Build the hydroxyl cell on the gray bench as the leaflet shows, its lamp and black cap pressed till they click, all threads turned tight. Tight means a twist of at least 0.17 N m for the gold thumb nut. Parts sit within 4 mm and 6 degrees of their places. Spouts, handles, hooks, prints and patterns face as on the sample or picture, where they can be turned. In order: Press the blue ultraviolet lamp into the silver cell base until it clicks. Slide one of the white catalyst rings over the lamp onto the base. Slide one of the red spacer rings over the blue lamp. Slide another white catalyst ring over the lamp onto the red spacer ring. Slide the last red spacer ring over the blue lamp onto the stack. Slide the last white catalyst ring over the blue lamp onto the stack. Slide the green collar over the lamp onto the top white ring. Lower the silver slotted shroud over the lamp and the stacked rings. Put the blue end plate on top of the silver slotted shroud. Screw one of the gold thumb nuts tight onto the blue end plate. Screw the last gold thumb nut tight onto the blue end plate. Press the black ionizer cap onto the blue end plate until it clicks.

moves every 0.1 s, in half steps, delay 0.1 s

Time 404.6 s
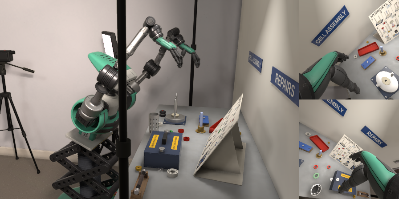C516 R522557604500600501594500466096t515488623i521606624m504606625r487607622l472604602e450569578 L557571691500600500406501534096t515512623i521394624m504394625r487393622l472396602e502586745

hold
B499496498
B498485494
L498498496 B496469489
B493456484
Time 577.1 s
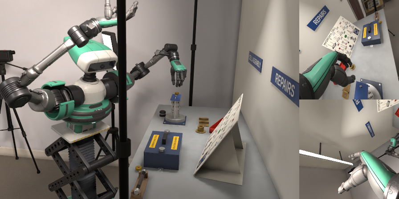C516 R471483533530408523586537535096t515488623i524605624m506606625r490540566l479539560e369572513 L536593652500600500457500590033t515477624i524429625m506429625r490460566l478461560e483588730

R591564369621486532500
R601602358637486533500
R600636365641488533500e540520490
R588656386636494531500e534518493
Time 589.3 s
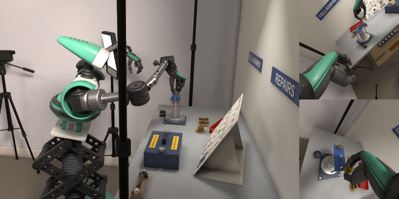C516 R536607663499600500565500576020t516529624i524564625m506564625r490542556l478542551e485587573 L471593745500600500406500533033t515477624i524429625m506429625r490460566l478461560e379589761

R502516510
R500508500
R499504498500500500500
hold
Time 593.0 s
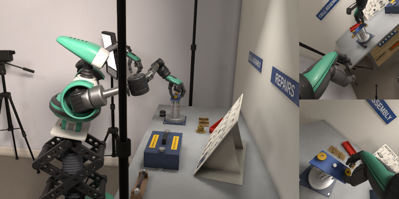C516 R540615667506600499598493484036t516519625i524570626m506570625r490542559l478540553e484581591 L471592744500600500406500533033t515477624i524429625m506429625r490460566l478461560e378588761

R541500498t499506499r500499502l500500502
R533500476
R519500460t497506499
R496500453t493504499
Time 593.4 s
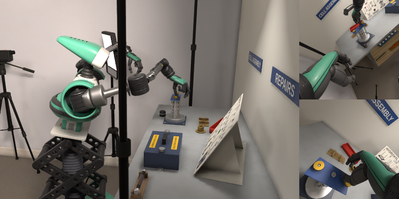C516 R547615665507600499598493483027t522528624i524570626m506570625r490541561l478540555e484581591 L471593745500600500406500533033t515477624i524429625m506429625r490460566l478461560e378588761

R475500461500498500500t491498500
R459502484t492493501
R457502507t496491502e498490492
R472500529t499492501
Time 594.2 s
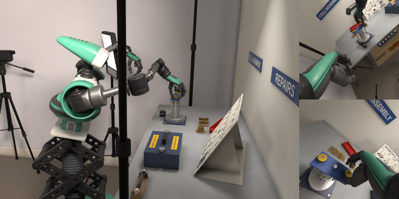C516 R541615668507600499598493484039t513516625i524570626m506570625r490541561l478540555e484581592 L471593745500600500406500533033t515477624i524429625m506429625r490460566l478461560e379588761

R540500486t504507499
R527500468t501509499
R510500456t497509499
R487500458t493506499
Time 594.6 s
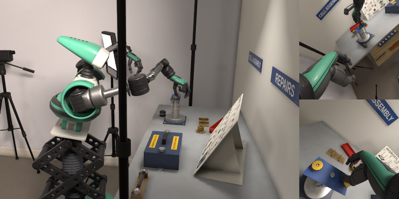C516 R546615664507600499598493483027t524528624i524570626m506570625r490541561l478540555e484581590 L471593745500600500406500533033t515477624i524429625m506429625r490460566l478461560e379588761

R469500466t490499500
R457502494t491493501
R459502517t495489502e498490505
R477502535t498490502
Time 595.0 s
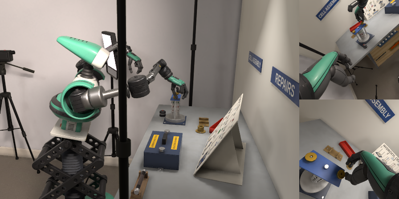C516 R541615660507600499598493483025t512530623i524570626m506570625r490541561l478540555e484581584 L471592744500600500406500533033t515477624i524429625m506429625r490460566l478461560e379588761

R497500541t502492501
R518500534t505497501
R535500519t506501500
R540500497t506505500
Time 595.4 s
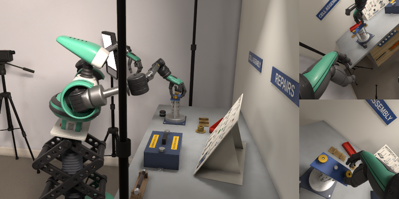C516 R542615668507600499598493484040t514515625i524570626m506570625r490541561l478540555e483581592 L471593745500600500406500533033t515477624i524429625m506429625r490460566l478461560e378588761

R535500475t503508499
R517500461t499509499
R498500454t495507499
R477500460t491503500
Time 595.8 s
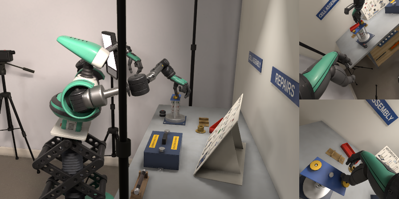C516 R546615663507600499598493483025t523530623i524570626m506570625r490541561l478540555e484581589 L471593745500600500406500533033t515477624i524429625m506429625r490460566l478461560e378588761

R461502478t490496501
R456502505t493492501
R464502528t496490502e499494516
R487502539t499491501e496490535
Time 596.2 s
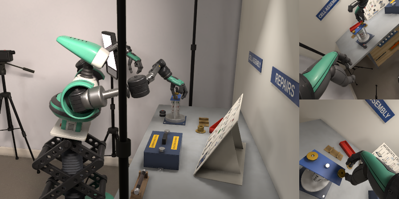C516 R539615662507600499598493483029t509526623i524570626m506570625r490541561l478540555e484581585 L471592744500600500406500533033t515477624i524429625m506429625r490460566l478461560e379588761

R508500540t504494501
R528498527t506499501
R539500508t507504500
R537500485t504507500
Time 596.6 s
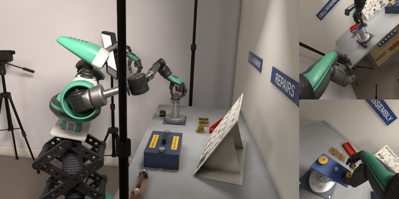C516 R543615668507600499598493484040t516515625i524570626m506570625r490541561l478540555e483581593 L471593745500600500406500533033t515477624i524429625m506429625r490460566l478461560e379589761

R528500469t501509499
R517500470t497508499
Rt493506499
Rt492502499
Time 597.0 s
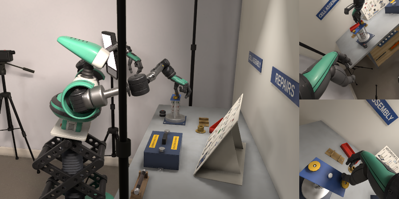C516 R547615664507600499598493483029t520526624i524570626m506570625r490541561l478540555e484581591 L471593745500600500406500533033t515477624i524429625m506429625r490460566l478461560e379589761

Rt494499500
hold
Rt497496501
Rt498495501
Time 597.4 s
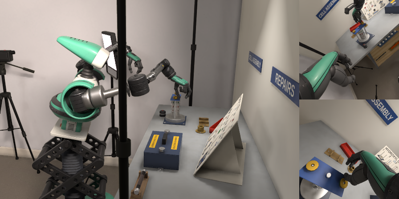C516 R547615664507600499598493483026t514528623i524570626m506570625r490541561l478540555e484581590 L471593745500600500406500533033t515477624i524429625m506429625r490460566l478461560e379589761

R493500490t498494501
R483500477t499493501
R471500476t499491501
R459500488t500490501
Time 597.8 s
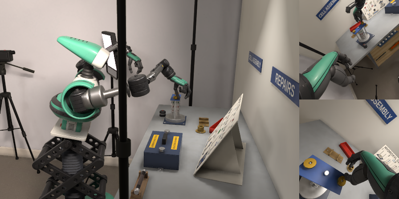C516 R545615660507600499598493483027t513528624i524570626m506570625r490541561l478540555e484581586 L471593744500600500406500533033t515477624i524429625m506429625r490460566l478461560e379589761

R460500510t502490501
R470500530
R479500532t503497501
R483502519t503500500e496492511
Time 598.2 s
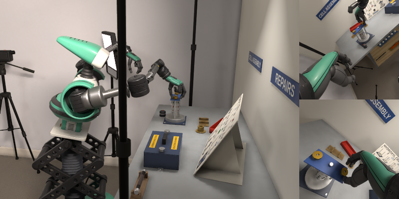C516 R539615664507600499598493484037t514518625i524570626m506570625r490541561l478540555e484581586 L471593745500600500406500533033t515477624i524429625m506429625r490460566l478461560e379589761

R488500503t501504500r500500501l501499501
R493498499t500505500i499500500m500501500r500500502l501499503
Rt500505500r500499503l501499503
Rr500499503l500500502
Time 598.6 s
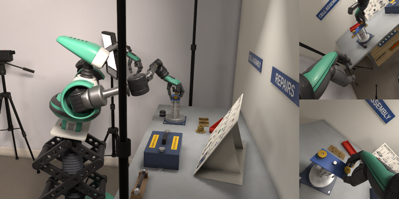C516 R537615665507600499598493483033t515522625i524570626m506570625r490540563l479539558e484580587 L471593744500600500406500533033t515477624i524429625m506429625r490460566l478461560e379588761

R500500500r500500502l500500502
Rr500500502
hold
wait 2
R508500498
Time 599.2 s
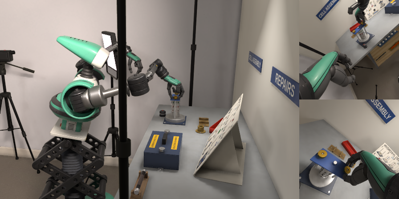C516 R537615665507600499598493484032t516523625i523570626m506571625r490540566l479539560e484580587 L471593745500600500406500533033t515477624i524429625m506429625r490460566l478461560e379588761

R515498499
R520498510
R525498519
R533500518t500504499
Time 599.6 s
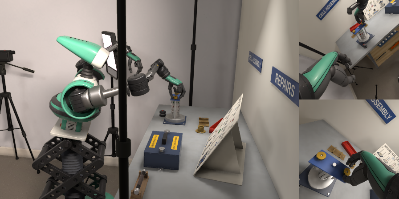C516 R539615665507600499598493484036t515519625i523570626m506571625r490540566l479539560e484580589 L471593744500600500406500533033t515477624i524429625m506429625r490460566l478461560e379588761

R539500504t500507499
R535500481
R524500467t497507499
R505500458t494505499
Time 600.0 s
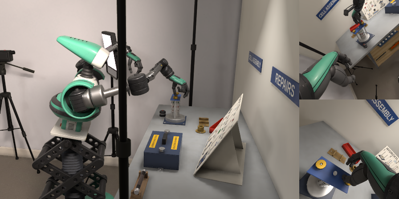C516 R545615667507600499598493484034t519522625i523570626m506571625r490540566l479539560e484581593 L471593745500600500406500533033t515477624i524429625m506429625r490460566l478461560e378588761

R486500460t492501499
R470502474t493496500
R463502491t496494501e500490480
R464500512t498494501e496488497
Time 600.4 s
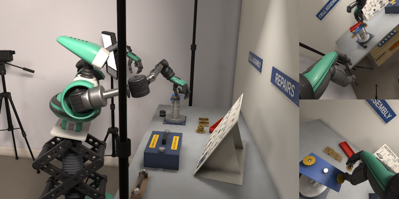C516 R543615660507600499598493483027t512528623i523570626m506571625r490540566l479539560e484581584 L471592744500600500406500533033t515477624i524429625m506429625r490460566l478461560e379588761

R472498526t500495501e498492519
R477500526t502496501
R483502519t504498501
Rt504500500
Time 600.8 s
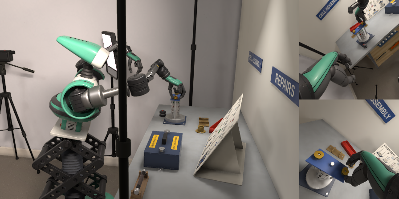C516 R537615664507600499598493484034t512522624i523570626m506571625r490540566l479539560e484580587 L471593745500600500406500533033t515477624i524429625m506429625r490460566l478461560e378588761

R496500502t503501500
hold
Rt501501500
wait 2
R502500499501488506500
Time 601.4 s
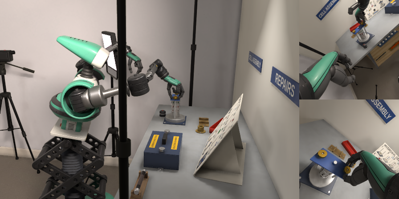C516 R537616665507600499598493484033t515523625i523570626m506571625r490540566l479539560e484580587 L471593745500600500406500533033t515477624i524429625m506429625r490460566l478461560e378588761

R502500499501468515500
R502500499500434513500
R500502500499404507500
R499500498500386500500e504536428
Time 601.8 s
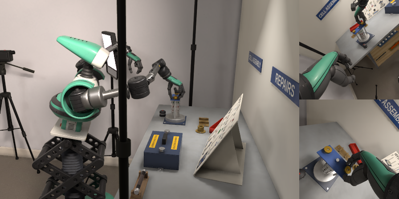C516 R537616665499600500597501524033t515523625i523570626m506571625r490540566l479539560e485584579 L471593745500600500406500533033t515477624i524429625m506429625r490460566l478461560e378588761

R499500498500382500500
R500498500500382500500
R501498502500382500500
R503498501502382499500
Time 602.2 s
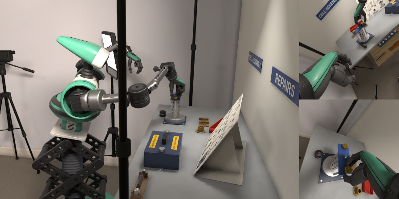C516 R537616665500600499557501582033t515523625i523570626m506571625r490540566l479539560e485590573 L471593744500600500406500533033t515477624i524429625m506429625r490460566l478461560e379588761

R500500500502390499500
R500500500502426499500
R498500501500468500500
hold
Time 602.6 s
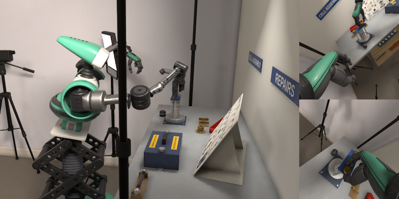C516 R537616665500600500498499600033t515523625i523570626m506571625r490540566l479539560e487595583 L471593745500600500406500533033t515477624i524429625m506429625r490460566l478461560e379588761

Rt500503500i500496500m500497500
Rt500506500i500494500m500495500
Ri500494500m500495500
Rt500505500i500494500m500495500
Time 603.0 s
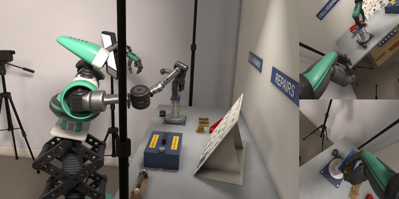C516 R537616665500600500498500600024t515527625i524565626m506566625r490540566l479539560e487595583 L471593745500600500406500533033t515477624i524429625m506429625r490460566l478461560e379588761

R500498500t499500500i500498500m500495500
Rm500495500
Rt501512497i499492498m500495498r500500499l500500499
Rt502524492i498487495m499491495r500500497l501500497
Rt502524492
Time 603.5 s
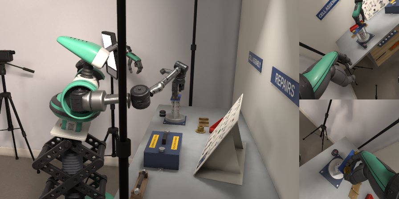C516 R537616665500600500498500600019t515528624i524563626m506563625r490540565l479539559e487595583 L471593745500600500406500533033t515477624i524429625m506429625r490460566l478461560e379588761

Rt502524492i498487496m500490496r500500497l501501497
Rr500500497l501500498
Rm500490496l500500498
Rr500500497l500500498
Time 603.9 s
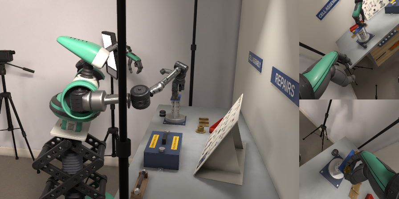C516 R537616665500600500498500600019t515529624i524563626m507563625r490540561l479540555e487595583 L471593745500600500406500533033t515477624i524429625m506429625r490460566l478461560e379588761

hold
Rr500501497l500501498
R502498499
R502498499500514500500e499494485
R500500500500538500500t503523493r500501498l500501498
R500500500500558500500t503526491i497486495m499489495
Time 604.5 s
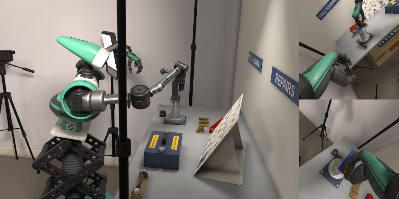C516 R537616665500600500504500600019t515529624i524563626m506563625r490541558l478541553e487594580 L471593745500600500406500533033t515477624i524429625m506429625r490460566l478461560e379589761

R500500500502564499500t504527490i497485495m499488495r500501499
R500500500502564499500t504530488i497483494m499487494r499502499
R500500500500566500500e493476475
R502500499500566500500
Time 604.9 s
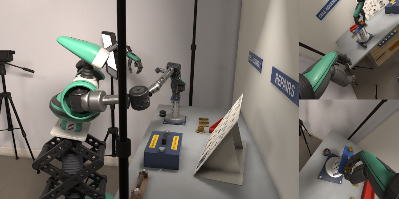C516 R537616665500600500546500589018t515529624i524562626m505563625r490542556l478542551e486592573 L471593744500600500406500533033t515477624i524429625m506429625r490460566l478461560e379588761

R502500499500566500500
R502500499500566500500
R502500499500566500500t505531487i497482493m500486493
R502500499500552500500
